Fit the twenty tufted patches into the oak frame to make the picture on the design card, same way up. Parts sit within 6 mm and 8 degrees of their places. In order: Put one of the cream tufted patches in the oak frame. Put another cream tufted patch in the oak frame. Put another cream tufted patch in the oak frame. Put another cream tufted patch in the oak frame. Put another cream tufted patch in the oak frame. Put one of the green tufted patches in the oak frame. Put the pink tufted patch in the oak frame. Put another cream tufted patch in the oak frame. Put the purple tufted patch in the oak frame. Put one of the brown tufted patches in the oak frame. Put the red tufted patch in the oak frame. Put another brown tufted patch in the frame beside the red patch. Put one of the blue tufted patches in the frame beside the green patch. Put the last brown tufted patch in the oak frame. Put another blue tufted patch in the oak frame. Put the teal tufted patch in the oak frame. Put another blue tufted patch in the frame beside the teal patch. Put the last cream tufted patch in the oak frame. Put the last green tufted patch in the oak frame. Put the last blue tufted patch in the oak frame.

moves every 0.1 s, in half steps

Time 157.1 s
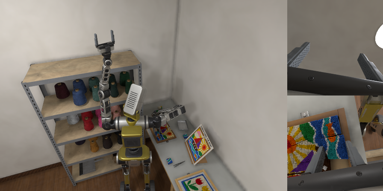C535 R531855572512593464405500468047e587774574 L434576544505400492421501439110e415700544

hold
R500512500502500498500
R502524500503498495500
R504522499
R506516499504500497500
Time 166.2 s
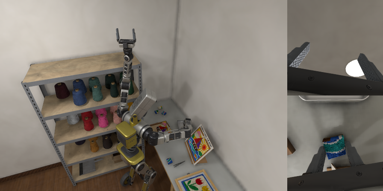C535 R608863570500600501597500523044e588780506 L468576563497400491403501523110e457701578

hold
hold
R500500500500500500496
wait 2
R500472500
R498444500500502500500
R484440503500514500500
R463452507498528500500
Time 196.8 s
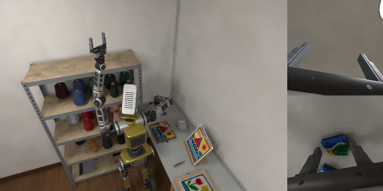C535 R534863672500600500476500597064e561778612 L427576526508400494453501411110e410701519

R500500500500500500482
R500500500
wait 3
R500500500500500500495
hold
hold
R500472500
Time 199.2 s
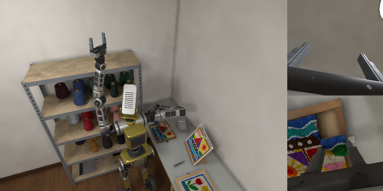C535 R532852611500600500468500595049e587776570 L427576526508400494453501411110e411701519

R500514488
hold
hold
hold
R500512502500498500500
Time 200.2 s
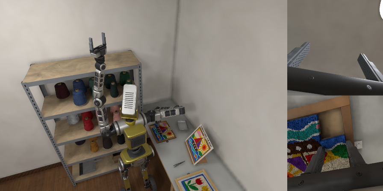C535 R532860609501600494467506594049e586775574 L427576526508400494453501411110e411701519

R500508502485500495500
R500506500491500498500
R500502500
hold
hold
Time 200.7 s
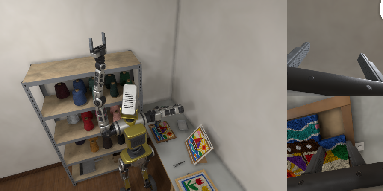C535 R532861610503599489467512594049e585776579 L427576526508400495453501411110e411701519

R500500500500500500514
R500500500500500500510
hold
hold
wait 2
R499480504513500504500
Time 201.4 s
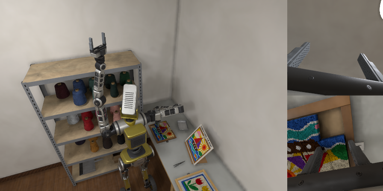C535 R532861610503599489467512594059e585776579 L427576526508400494453501411110e411701519

R499462506524504508508
R501464506516518507500e512506447
R502474510505538503500e505510475
R506476521501560504500e502508487
R512474532499576506500e502506489
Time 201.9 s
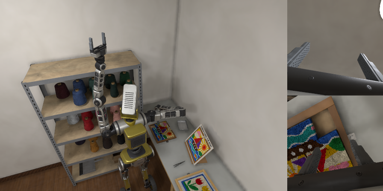C535 R533852613498600500494500600067e588777569 L427576526508400495453501412110e411701519

R517476537499584506500e501508492
R518482539501586506500e500508498
R518490543503584504500e496506503
R519496547503584504500e498504509
R519500547505586503500e498502513
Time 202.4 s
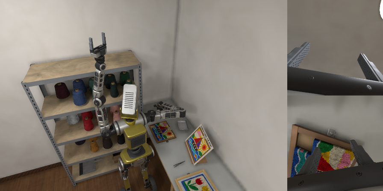C535 R538848625494600505569500573067e588779568 L427576526508400495453501411110e410701519

R519502545505586503500e496502513
R521500545505584503500e497500517
R523500547506584501500e496498521
R523500547506586499500e493498526
R523500547506586499500e491498530
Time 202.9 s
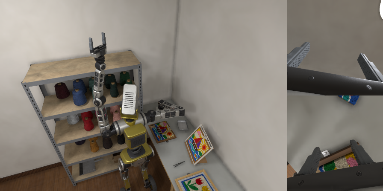C535 R544848637500599513600500499067e586778574 L427576526508400495454501411110e410701519

R523500547506584499500
R523500545506584497500
R524504542506586497500
R524510540506586497500
R521514539503584495500
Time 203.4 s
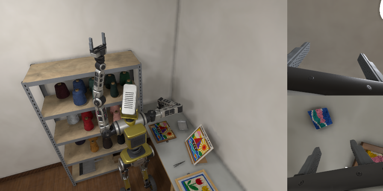C535 R551849650513598512567500426067e582776585 L427576526508400495453501412110e410701519

R521516539503584493500
R521516539503586493500
R521516537503586493500
R519518535501584494500e456490557
R518520533499582494500
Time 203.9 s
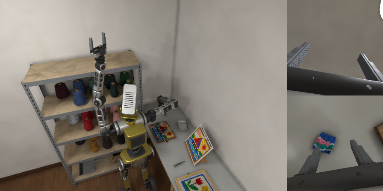C535 R556854660524597497492499400067e572774601 L427576526508400495454501411110e410701519

R514518530501574494500
R510520521499564496500
R507516515500546498500
R503512507500528498500
R502506502500514498500
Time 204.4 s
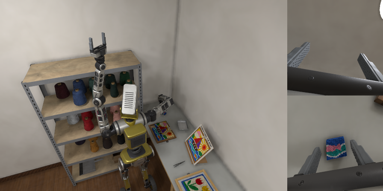C535 R559859665522596484442500418067e563775611 L427576526508400495453501412110e410701519

hold
R500500500
hold
R500502500500498500496
R500512500
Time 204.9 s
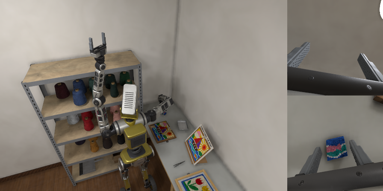C535 R559859665522596483441500419063e562776611 L427576526508400494453501411110e410701519

R502520500
R502518502502500500500
R500512502
R500506500
R500502500
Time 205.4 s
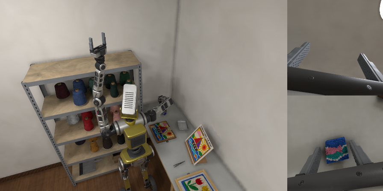C535 R559863666523596484441500419063e561777612 L427576526508400495453501411110e410701519

hold
R500500500500500502482
hold
R500500500500500500500
hold
hold
R500500500500500500496
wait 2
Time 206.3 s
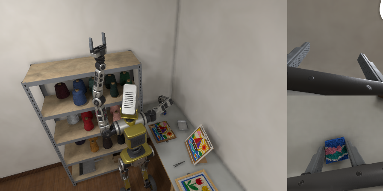C535 R559863666522596484441500419048e562777612 L427576526508400494453501411110e410701519

R500472500
R500446498500496500500
R497450494498482500500
R494466491498462500500
R489472484500440500500
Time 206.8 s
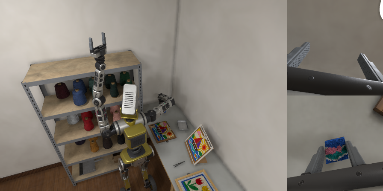C535 R558852664525596489460500408048e566774608 L427576526508400494453501411110e410701519

R483472473500424500500
R477476466500418500500
R475484462500416500500
R472494460500416500500
R470498459498416500500
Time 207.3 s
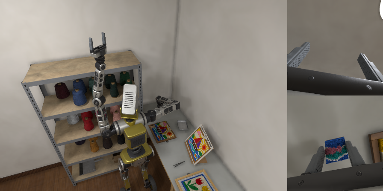C535 R551848654525596511538500407048e578774594 L427576526508400494453501411110e409701519

R468500457498416500500
R468500457500416500500e529516446
R468502457500416500500e524520441
R466502458500416502500
R465502456498416500500
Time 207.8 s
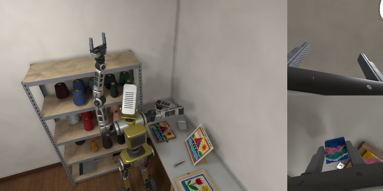C535 R542848642510596526593500464048e585778579 L427576526508400494453501411110e410701519

R467500453500414500500
R467500453500414500500e512508447
R467500451500416500500e510506453
R465500452500416500500e507502462
R467500451498414500500e506498468
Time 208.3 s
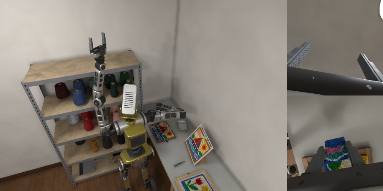C535 R533848629488596525590500544048e588779565 L426576526508400494453501412110e410701519

R466500449498414500500e503496475
R468500449500416500500e503494481
R468500449500416500500e502492489
R468502449500414500500e502492500
R470508449500414500500e499494508
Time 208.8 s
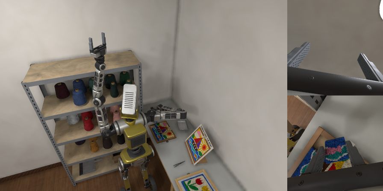C535 R524848615474596508529500596048e589778561 L426576526508400494453501412110e409701519

R472514450498416500500e500494520
R478518457498426500500e497494527
R484520466500436500500e497494529
R490518479500454500500e496496523
R496514489500472500500
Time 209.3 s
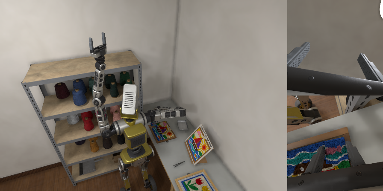C535 R519853605474596492471500596048e588776568 L427576526508400494454501411110e409701519

R499508496500486500500
hold
hold
hold
R498512500502500500500
R498524502
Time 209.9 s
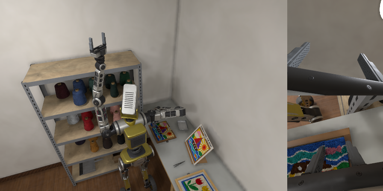C535 R519855605474596491468500595048e587776570 L427576526508400494453501411110e409701519

R502522500502500500500
R506516499500500498500
R504512499489500496500
R500512502479500494500
R499510504480500493500
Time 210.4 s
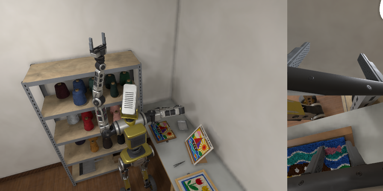C535 R519860605477596484468508594048e586776577 L427576526508400494453501411110e409701519

R498506502489500496500
hold
hold
hold
R500500502
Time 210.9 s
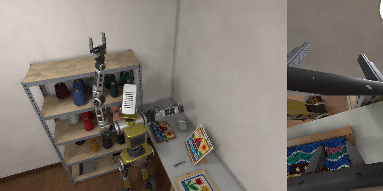C535 R519860605479595479468513594048e584776580 L427576526508400495453501411110e409701519

R500500502500500500515
R500500500500500500510
hold
hold
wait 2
R499482504513500504500
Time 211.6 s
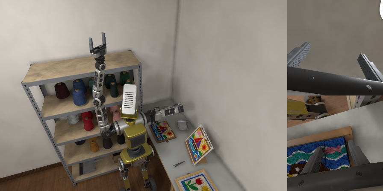C535 R519860606478596480468512594058e584776580 L427576526508400495453501411110e409701519

R501462508526500507537
R513456506520500507500
R529454503e515508436
R547436503
R560420505
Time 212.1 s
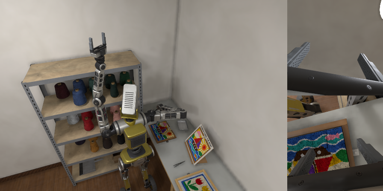C535 R527844607475596492468500595095e589777562 L427576526508400495453501412110e409701519

R560422503
R551434503e502508457
R537454501
R523470502
R511486502
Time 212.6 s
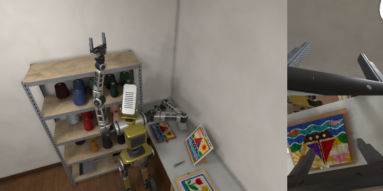C535 R538830608475596491467500595095e589778551 L427576526508400494454501411110e410701519

hold
R500500500
hold
hold
hold
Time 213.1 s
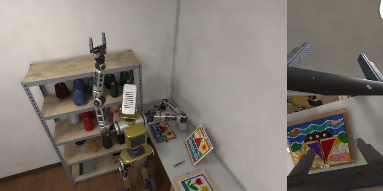C535 R538830608475596491467500595095e589778551 L427576526508400494453501411110e410701519

hold
hold
hold
hold
hold
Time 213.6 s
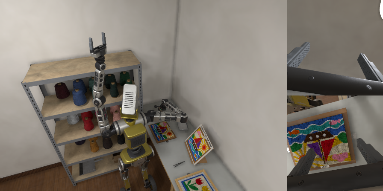C535 R538830608475596491467500595095e589778551 L427576526508400494453501411110e410701519

done
